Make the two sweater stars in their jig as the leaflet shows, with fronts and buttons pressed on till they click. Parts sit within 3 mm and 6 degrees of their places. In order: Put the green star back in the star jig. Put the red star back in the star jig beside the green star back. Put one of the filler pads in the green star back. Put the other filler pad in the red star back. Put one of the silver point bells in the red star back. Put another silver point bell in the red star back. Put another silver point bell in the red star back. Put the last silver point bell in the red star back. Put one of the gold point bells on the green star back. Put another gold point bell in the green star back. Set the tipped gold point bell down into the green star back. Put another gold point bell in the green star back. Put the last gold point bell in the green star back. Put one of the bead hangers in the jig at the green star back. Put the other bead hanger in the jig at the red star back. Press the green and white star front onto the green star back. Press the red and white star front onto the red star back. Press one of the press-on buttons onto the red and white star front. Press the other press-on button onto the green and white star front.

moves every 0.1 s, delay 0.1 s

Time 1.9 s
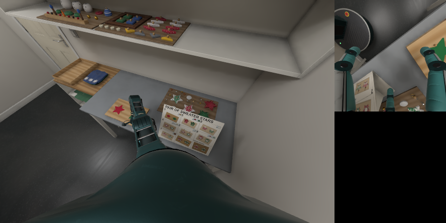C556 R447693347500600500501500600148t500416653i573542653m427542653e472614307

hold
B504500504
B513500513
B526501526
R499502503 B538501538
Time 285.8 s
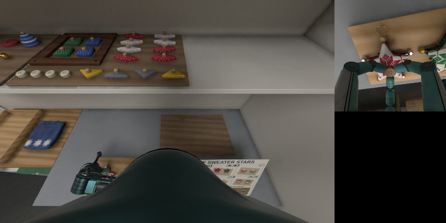C556 R401689265500600500578500437021t500481635i516509635m484509635e478645247

R496502496500499501500
R499501499
hold
hold
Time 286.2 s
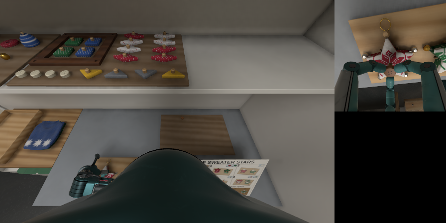C556 R400690263500600500578500438021t500481635i516509635m484509635e478645246

hold
R500503500499501500500
R500506500
R500508501500501499500
R500508500
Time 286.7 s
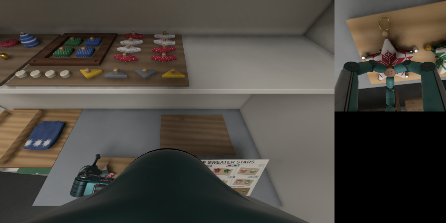C556 R400692263500600500577499437021t500481635i516509635m484509635e478645246

R500507500
R500505500
R500504500
R500502500
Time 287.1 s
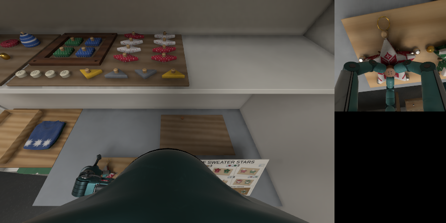C556 R400694263501600500577499436021t500481635i516509635m484509635e478645246

hold
hold
R500503500t500510494i487491490m513492490
R500506500t500517488i478487481m522487481
R501508500t500520485i475485476m525485476
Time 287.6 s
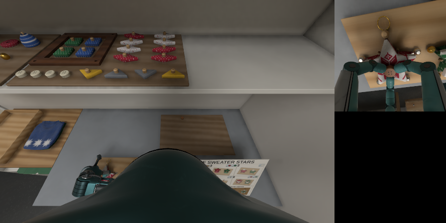C556 R399695263500600500577500436021t500481635i516509635m484509635e478645246

R500509500i474484476
R500511500i474484476m526485476
R500512500i474485476
Rm526485476
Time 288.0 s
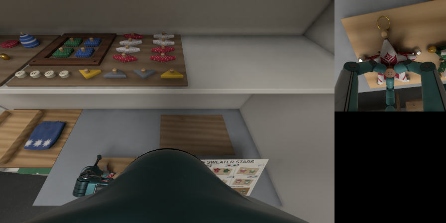C556 R398695264499600500577501437021t500481634i516509634m484509634e477645247

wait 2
R500508500
R500503500
R500501501
R500499501
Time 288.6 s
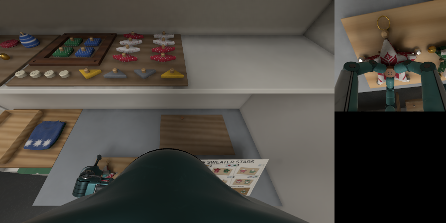C556 R400695263500600500577500436021t500481635i516509635m484509635e478645246

R500498500
R500498500
R500498500
hold
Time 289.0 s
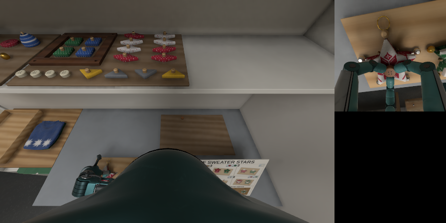C556 R400694263501600500577499436020t500482635i516509635m484509635e478645246

hold
hold
hold
R500501500
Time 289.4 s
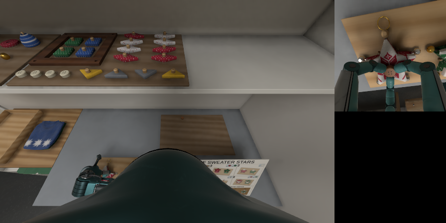C556 R400694263501600500577499436020t500482635i516509635m484509635e478645246

hold
R500502500
hold
hold
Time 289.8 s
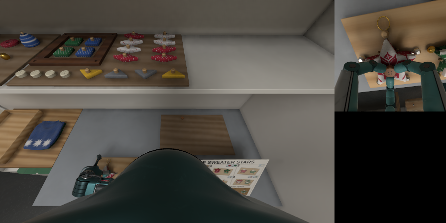C556 R399695263501600500577499436021t500481635i516509635m484509636e478645246

Rt500516489i479488482m521488482
Rt500506497i492495495m508495495
Rt500499500i500500501m500500501
Rt500498500i501501500m499501500
Rt500498500i502501500m498501500
Rt500498500i502501500m498501500
Rt500494500i505503500m495503500
hold
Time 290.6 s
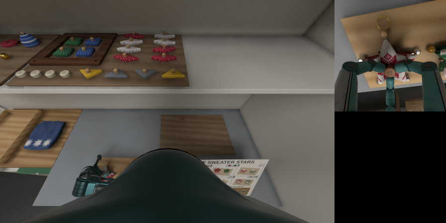C556 R400695263501600500577499436028t500477636i519511636m481511636e478645246

hold
Rt500499501i502501501
hold
hold
hold
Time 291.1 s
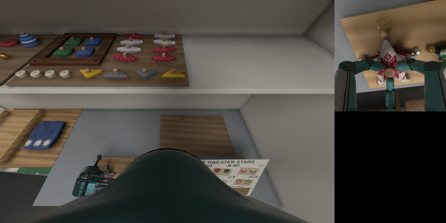C556 R400695263501600500577499436036t500473637i523513636m477513636e478645246

R500496500
R502492502500501500500
R509487512500505500500
R520484524500511500500
R531487537500518500500
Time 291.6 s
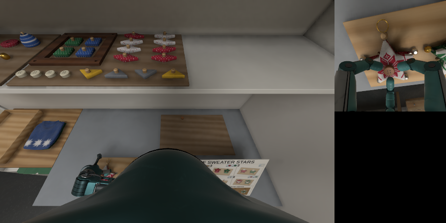C556 R404690269500600500572500430036t500473637i523513636m477513636e480646247

R539494546500523500500
R543498550500526500500
R543499551501528499500
R543499551501529499500
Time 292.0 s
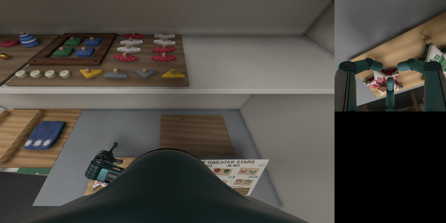C556 R421688289500600499541499409036t500473637i523513636m477513636e487647249

R542500550501529499500
R543500549501529499500
R545500549501529499500
R547500548501528499500
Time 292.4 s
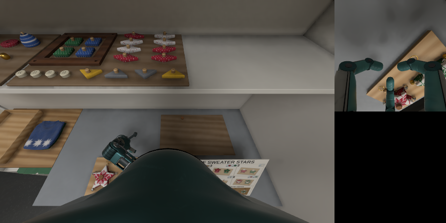C556 R438688307500600499505499400036t500473637i523513636m477513636e489647252

R548501547501527499500
R549500546501527500500
R550500544501526500500
R552500543501524499500
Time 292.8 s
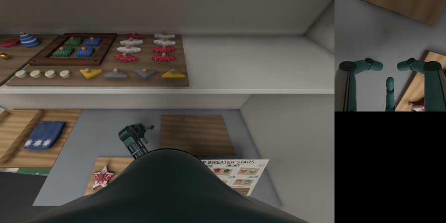C556 R459688327499600500465499406036t500473637i523513636m477513636e489646259

R553500542500522499500
R555500541500520499500
R556500539501518499500
R557500537501516499500
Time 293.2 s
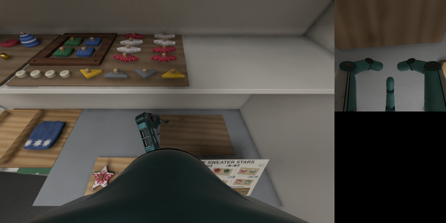C556 R485688346499600499435499424036t500473637i523513636m477513636e491643270

R558500536501514499500
R558501535501512499500
R558503535501510499500
R556506534501508499500
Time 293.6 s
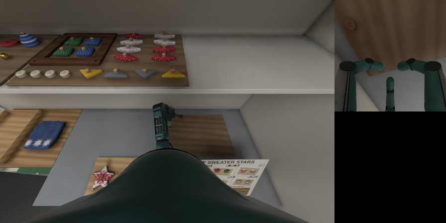C556 R510689360499600500422499437036t500473637i523513636m477513636e497638284

R553510532501506499500
R544514526
R533517520501502500500
R519517513
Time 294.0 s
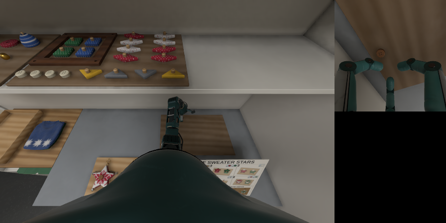C556 R527693370500600499419499442036t500473637i523513636m477513636e505630296

R509515507
R503510503
R501504501
R500501501500500499500
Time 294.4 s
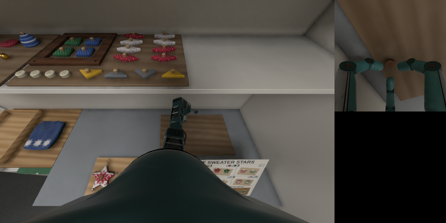C556 R531699373499600500418500442036t500473637i523513636m477513636e507627299

hold
hold
R500500500
hold
hold
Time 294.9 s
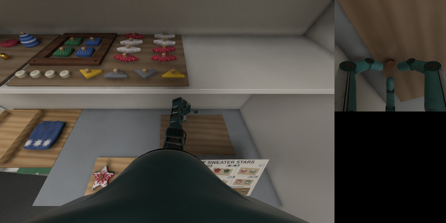C556 R531699373500600500418500442036t500473637i523513636m477513636e507627299

R500507499
R500514499
R500515499
R500511500
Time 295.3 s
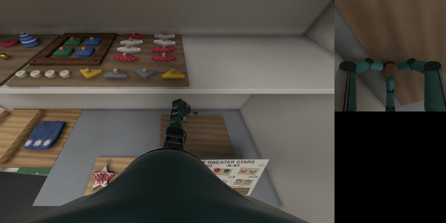C556 R531704373500600500418500442036t500473637i523513636m477513636e507626301

R500508500
R500505500
hold
hold
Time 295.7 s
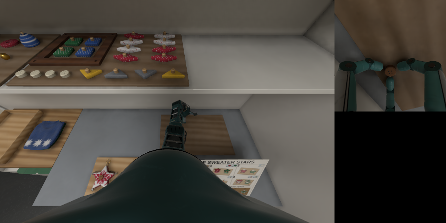C556 R531706373500600500418500442036t500473637i523513636m477513636e507625302

R500500500
hold
Rt500504500i498499500m502499501
Rt500506500i496497500m504498501
hold
Rt500504500i496497500m505497500
